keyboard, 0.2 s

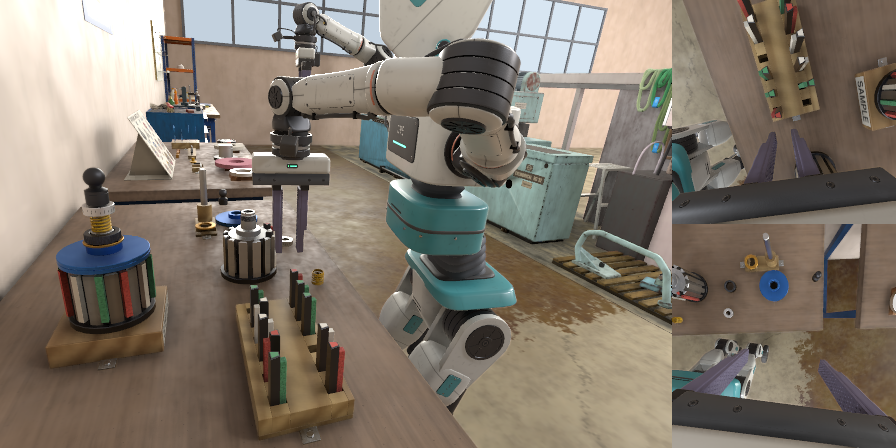R -98 70 1265, 0 100 0, -15 0 99, 128. L -70 280 660, 0 100 1, -98 0 -22, 27. Base. Camera 419, 2 33 94, 100 -6 0

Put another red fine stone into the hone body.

L> d10 f7 s24 q5
